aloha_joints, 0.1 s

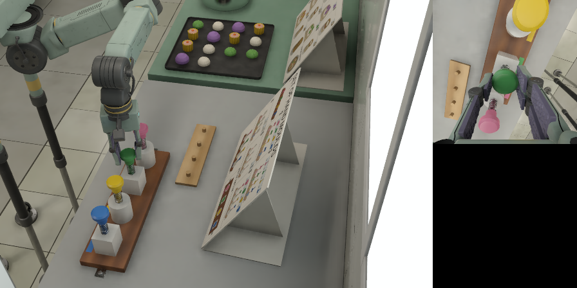R joints -19 111 81 103 67 93 -14, 608 -280 148, 1 0 -100, -95 -30 -1, 37. Torso joints 605. Base. Camera 1043 -1157 1081, -17 70 -69, 98 21 -2
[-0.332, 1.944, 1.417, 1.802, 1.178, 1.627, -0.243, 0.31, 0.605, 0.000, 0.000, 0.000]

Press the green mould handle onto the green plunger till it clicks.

[-0.332, 1.943, 1.418, 1.803, 1.179, 1.626, -0.244, 0.52, 0.605, 0.000, 0.000, 0.000]
